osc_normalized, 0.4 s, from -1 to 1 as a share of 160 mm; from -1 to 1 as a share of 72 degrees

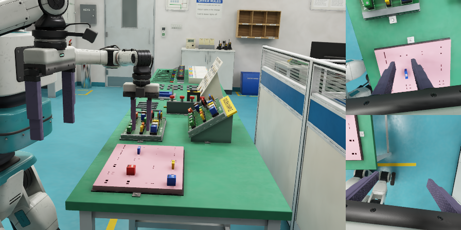R 360 -301 1061, 0 0 -100, 0 -100 0, 128. L 389 290 901, 0 0 -100, 99 15 0, 42. Base. Camera 753 -1013 1280, -18 96 -24, 98 19 3

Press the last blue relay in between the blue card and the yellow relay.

[0.000, 0.000, 0.000, 0.000, 0.000, 0.000, -1.00, 0.351, -0.585, -0.002, 0.000, 0.000, 0.000, 0.35, 0.000, 0.000, 0.000]
